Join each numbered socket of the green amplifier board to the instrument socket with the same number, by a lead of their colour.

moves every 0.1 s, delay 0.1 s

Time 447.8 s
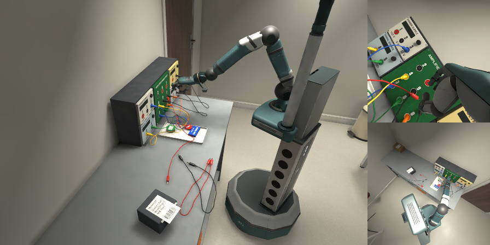C536 R488665562448582525414451485011t518528606i518566608m506543574e608579550

R488512505526492505500
R488513505522494504500
R488515504515496503500
R488516503509498502500
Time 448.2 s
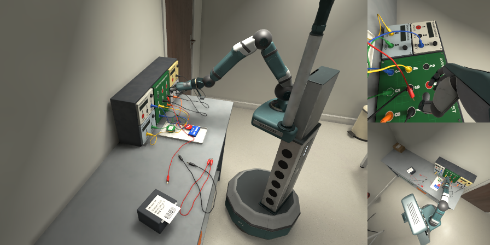C536 R482669565438564546422457455011t518528606i518566608m506543574e599584551

R489516502
R491513501
R496507501
R499502500
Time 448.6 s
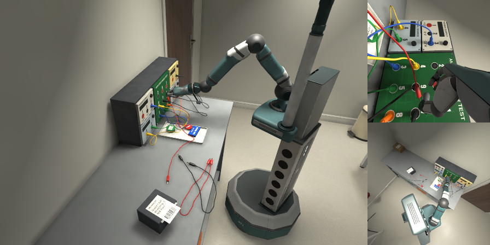C536 R477676567437559550423460450011t518528606i518566608m506543574e592589551

hold
R500500500
hold
hold
R498504501
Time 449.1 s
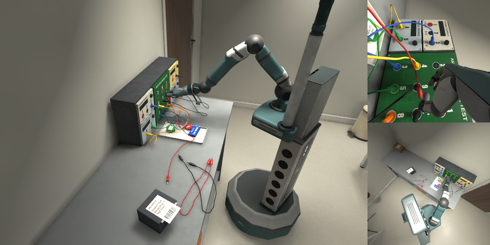C536 R477677567437559550423459450011t518528606i518566608m506543574e592590551

R495509501
R493511502
R493510501
R494509501
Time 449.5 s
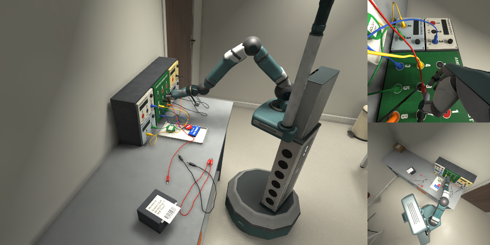C536 R474680567437559550423459451011t518528606i518566608m506543574e589592552

R495507500
R496504500
hold
hold
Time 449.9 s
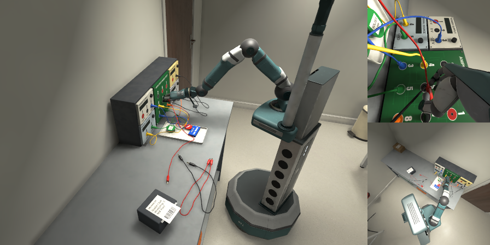C536 R472683567437559550423460450011t518528606i518566608m506543574e586595552

Rt500505500i500495500
hold
hold
Ri501495500
Ri501495500
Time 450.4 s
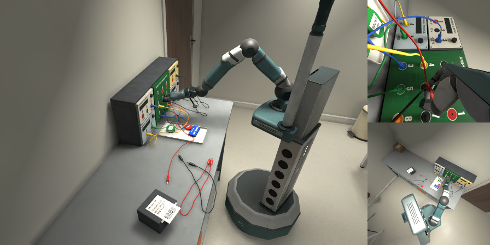C536 R473683567437559550423459450005t518533606i518562608m506543574e586595552

Rt500501500i501495500
Rt500499499i500499499
Rt500503497i500496497m500500498
Rt501507496i501493495m500500497
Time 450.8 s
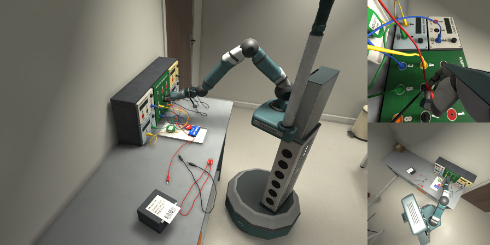C536 R473683567437559550423459450003t518533607i519559608m506543574e586595552

Rt501508496i502492496m500500497
Rt501508497i502491496m500500497
Rm500500497
Rm500500497
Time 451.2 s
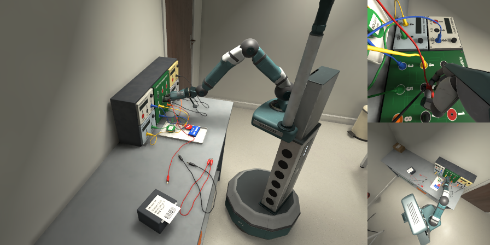C536 R472683567437559550423459450000t518535604i519557607m506543571e586595552

Rm500500497
Ri501491496m500500497
R501500500
R505494499m500500497
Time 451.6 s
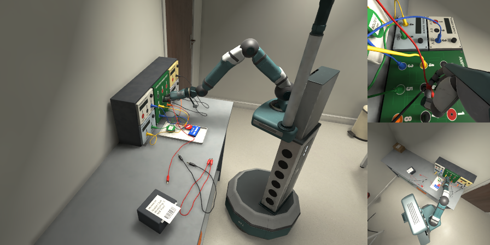C536 R473683567437559550423459450000t518535605i519557607m507543567e586595552

R509488498501499499500
R509485497505498495500
R507486496510496490500m500501498
R506488496514494485500
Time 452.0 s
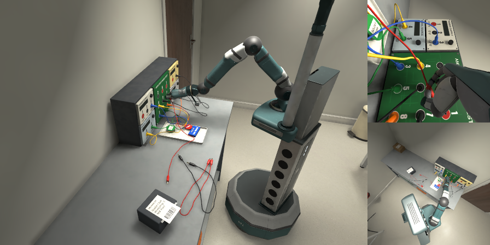C536 R476679566438559551423464448000t518535605i520557608m507543564e590591551

R505489497517491481500
R504490497518489480500
R504491497518488479500
R504491497517487479500
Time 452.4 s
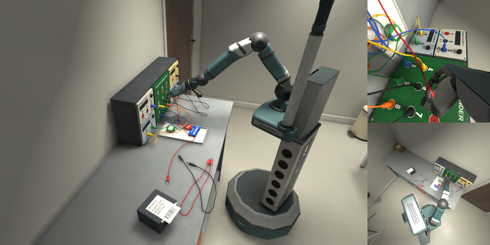C536 R478674565447561559425499434001t518535605i520557608m507544563e596586550

R504491497516485479500
R504492498516484480500
R504493499515483480500
R503493499513482479500
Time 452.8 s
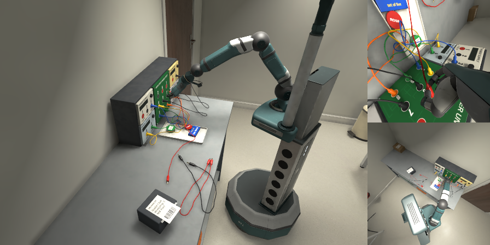C536 R480670564452561563447537424001t518535605i520557608m507544563e597586549

R501493499511483480500
R497495500508485484500
R494498502506489489500
R490501504503494494500
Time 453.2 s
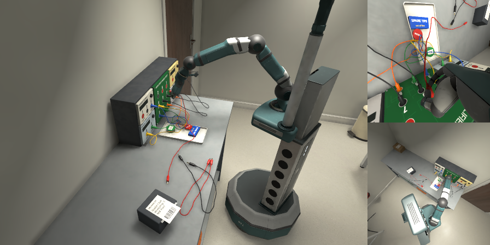C536 R480667564453564561481561423001t518535605i520557608m507544563e592590549

R488503505t502507497i501491494m500501500
R492503503
R497501501500501500500
hold
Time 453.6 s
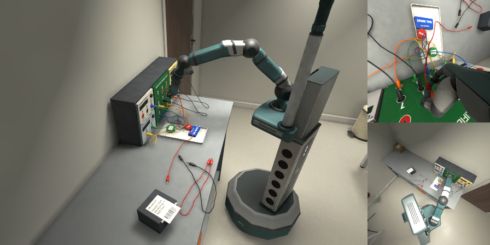C536 R476668565453564561489564424001t518535605i519557607m507545563e586595549

hold
R500500501498504498500
R500501501497507496500
R498501501497508495500
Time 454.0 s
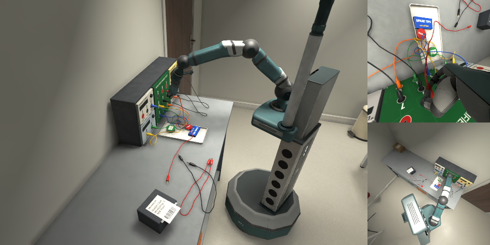C536 R476668565456566561488563423001t519535605i519557607m507545563e586596549

R497501502497507496500
R495500503498504498500
R494500503
R493500502500500500500
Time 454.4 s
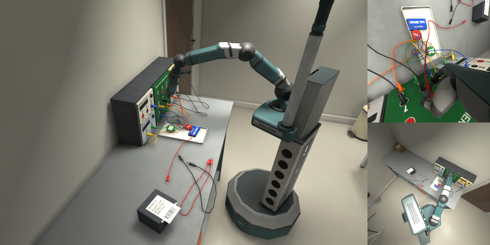C536 R475669566466571562484560422001t519535605i519557607m507545563e582600550

R494500502
hold
hold
hold
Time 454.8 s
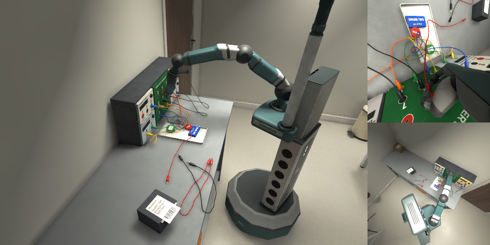C536 R473669567466571562484561422001t519535605i519557607m507545563e580603550

hold
hold
hold
R497500501t502512495i503487492
R494500502t502514494i503486491
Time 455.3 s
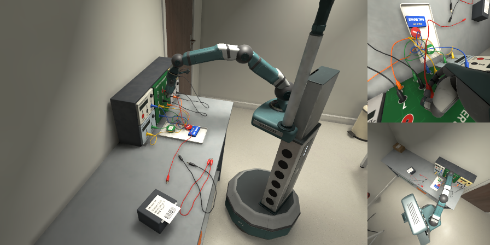C536 R472669567466571562484561422001t519535605i519557607m507545563e580602550

R492499502t502515493i503484490
R493499502
R495500502500500500500
hold
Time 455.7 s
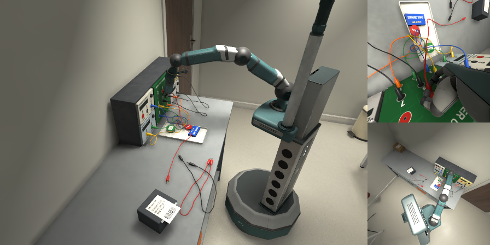C536 R470669567466571562484561422000t519536605i520556607m507545563e577606551

hold
hold
R498500501t500513495i502485491
R499500501t500509497i501489494
Rt500503499i500496498
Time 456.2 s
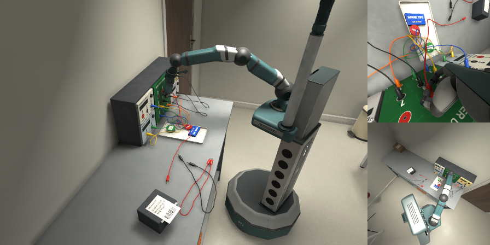C536 R470669567466571562484561422000t519536605i519556607m507545563e577606551

Rt500499500i500501500
Rt501497501i501503500
R499500501t500495501i500504500
hold
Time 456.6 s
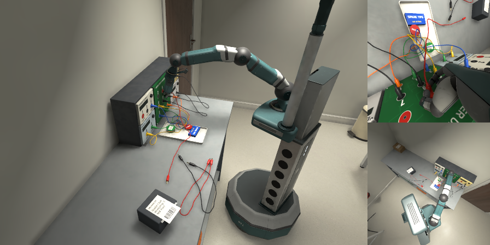C536 R470669567466571562484561422004t520533606i519559607m507545563e577606551

Rt500498499i500502500
Rt499500499i500503500m500499504
Rt499500500i499503500m500498507
R503500499m500498507
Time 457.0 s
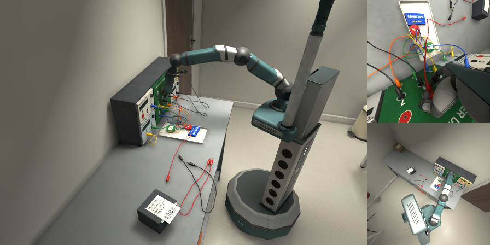C536 R470669568466571562484561422008t519530605i519563607m507545565e577606551

R507500497t499500501m500499507
R510499496
R511499496t499500500m500501503
R508499497m500501502
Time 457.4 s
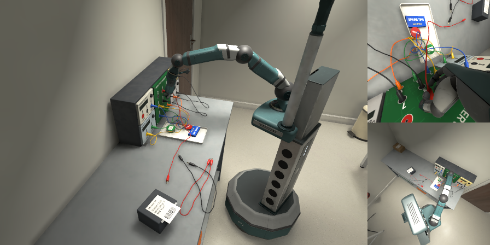C536 R473669566466571562484561422008t518530606i518564607m507543573e579603550

R505500497
R503500498
hold
hold
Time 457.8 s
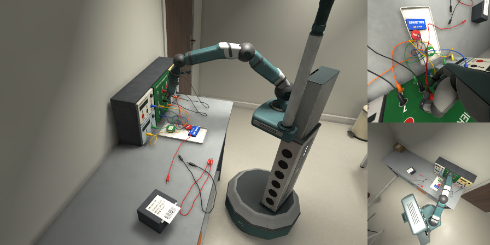C536 R475669565466571562484560422009t518530606i518564607m507544574e582600550

Rt500505500i500495500
hold
hold
Ri501495500
Ri501495500
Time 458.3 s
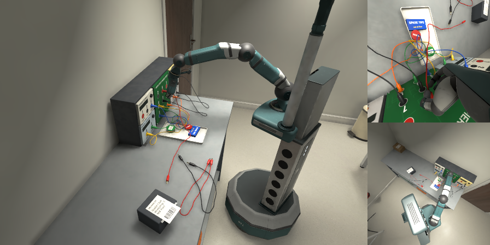C536 R475669565466571562484560422002t518534606i518560608m507544574e582600550

Rt500501500
Rt500502500i500495500
Rt500503500i500495500
Rt500503500
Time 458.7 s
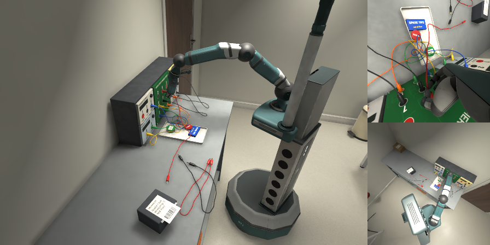C536 R475669565466571562484560422000t518536606i519555608m507544574e582600550

Rt500501499i500498499
Rt501507496i502493496m500500498
Rt501511494i502489493m500500497
Rt501512494i502489493m500500497
R499500501m500500497
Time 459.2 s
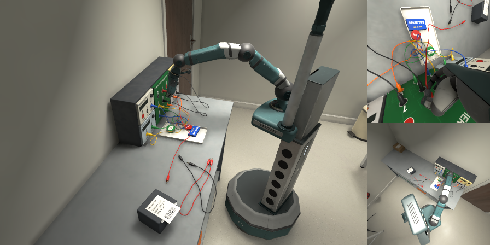C536 R475669565466571562484560422000t518537606i520552608m507544573e582600550

R498500501t501509495i501491494m500500497
R495500502t501508496i501492495m500500497
R492500502t501509495i502491495m500500497
R491500503t501511495i502490494m500500497
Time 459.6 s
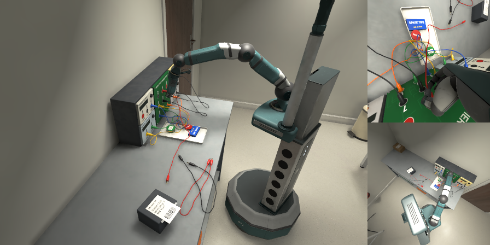C536 R475669565466571562484560422000t518538606i519551607m507544569e581601550

R491500503m500500497
R491500503t501511495m500500497
R490500504m500500497
hold
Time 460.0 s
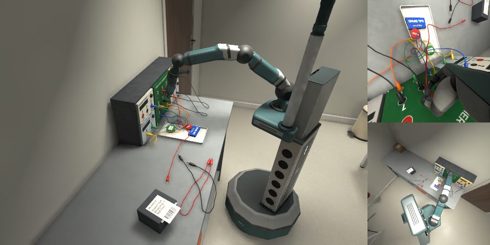C536 R473669566466571562484561422000t519538605i519552607m507544565e579603550

hold
hold
R494500502m500501499
R496500501t499506498i501495496m500500502
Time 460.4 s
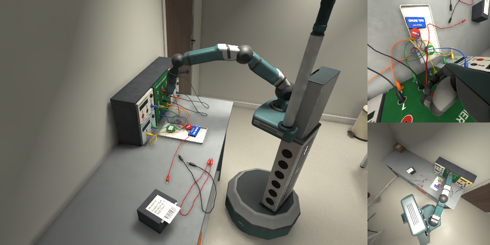C536 R473669566466571562485561422000t520538604i519552607m507544563e579603550

R497500501t498498500i500505499m500500504
R499500501t498492502i499511500m500500507
R501500500500500499500t497490503i498512501m500499505
R504499498t498490503m499500506
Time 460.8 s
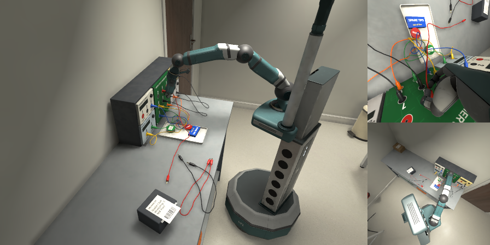C536 R473669566466571562484561422002t519535605i519559607m507544568e580602550

R508493495500499500500t498495501m499500505
R512486492t500499500i500501500
R517480490500499500500t500501499i500499500m500500502
R522479487499500500500t500500499i500500499
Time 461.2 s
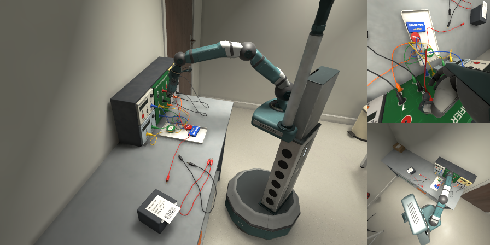C536 R477665564465571561485561422012t517528607i517566608m506544574e583598549

R522485475496506502500i500500499
R518493462492513504500i500501500
R509504452488518505500
R501513448486522506500
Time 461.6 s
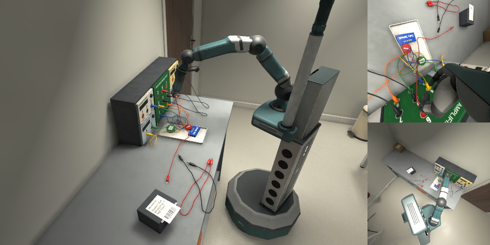C536 R485660551469574560473553420012t517528606i517566607m506544574e592589545

R497517447484523506500
R497517446483523506500
R497517446481523505500
R497517446480523505500
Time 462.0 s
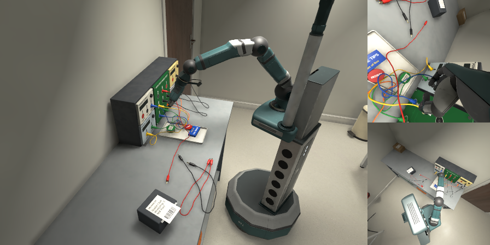C536 R485667528481586548442530425012t517528606i517566608m506544574e593589539

R497517446479522504500
R498516446479521503500
R499517446478521503500
R498518447477521502500
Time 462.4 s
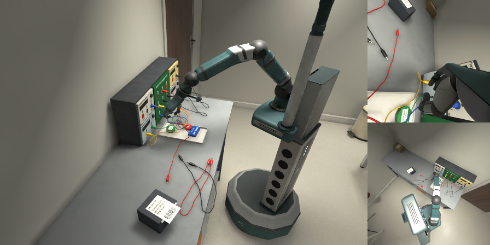C536 R483675504489596524418505443012t517528606i517566608m506544574e591591532

R498518448476520501500
R499518448475520500500
R499518448474519499500
R499518449474518499500
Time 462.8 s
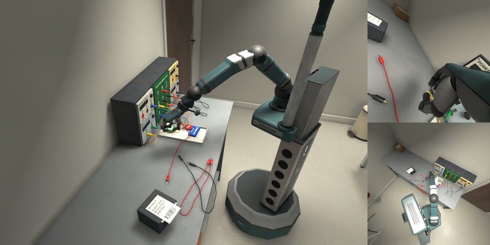C536 R482683480491599491405489472012t517528606i517566608m506544574e589596525

R499519449473518497500
R499519449473517496500
R499520449472516496500
R499521451472515495500
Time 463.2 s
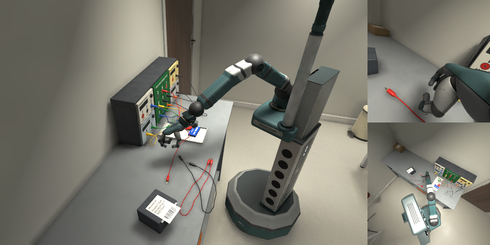C536 R481691457488589456401489503012t517528606i517566608m506544574e585603517

R499523458476513495500
R500525468482509496500
R500523483490505498500
R500519495496502499500
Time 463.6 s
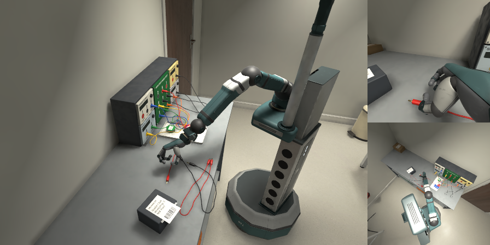C536 R481701439485572432402500522012t517528606i517566608m506544574e581615508

R500511500
hold
hold
hold
R500505497
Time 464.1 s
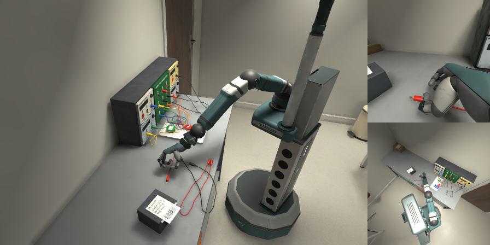C536 R481705439484571431403500523012t517528606i517566608m506544574e580619507

R499512492500499500500
R499516489
R499516490500499501500
R500514494500499501500
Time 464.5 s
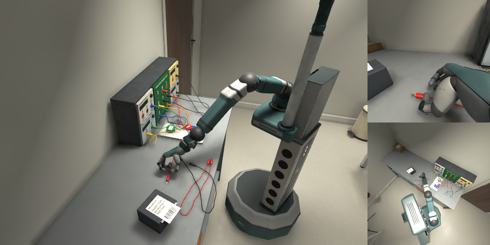C536 R480709436485571431402501522012t517528606i517566608m506544574e579623505

R500512497
R500511499
R500510500t500505500i500495500
R501508501
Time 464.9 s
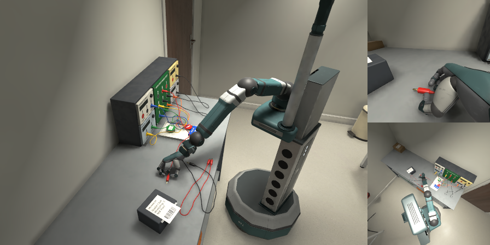C536 R480715434485571431402500521012t517528606i517566608m506544574e578628504

R501506501
Ri501495500
hold
Rt499501500i500496500
